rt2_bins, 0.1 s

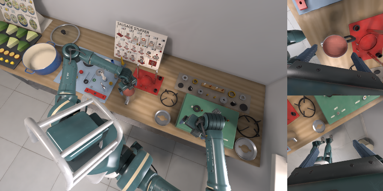R 355 -324 384, 0 0 -100, 0 -100 0, 110. L 402 135 160, 0 1 -100, 97 -26 0, 110. Base. Camera 135 -178 1081, 30 20 -93, 60 -80 2

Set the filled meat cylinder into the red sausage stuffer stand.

0 128 128 128 128 128 128 0 129 129 122 126 128 126 0 128 128 128
